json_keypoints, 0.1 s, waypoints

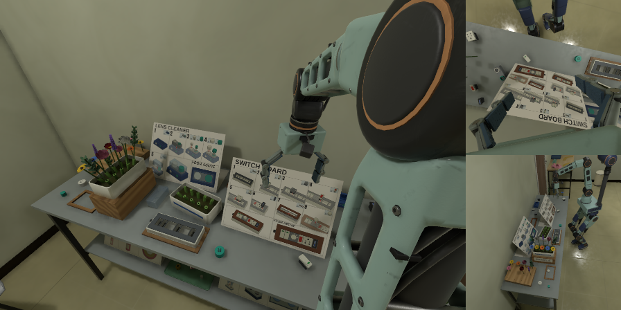R 421 -102 1131, 0 0 -100, 0 100 0, 138. Base. Camera 8 124 1536, 81 -11 -57, -14 -99 0
{"arm": {"points": [420.7, -101.9, 1251.3, 420.6, -181.0, 1131.4, 420.6, -23.0, 1131.3]}, "base": [0.0, 0.0, 0.000]}

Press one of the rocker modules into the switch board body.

{"arm": {"points": [420.1, -102.4, 1250.6, 420.1, -181.5, 1130.6, 420.1, -23.5, 1130.6]}, "base": [7.8, 11.6, 0.000]}
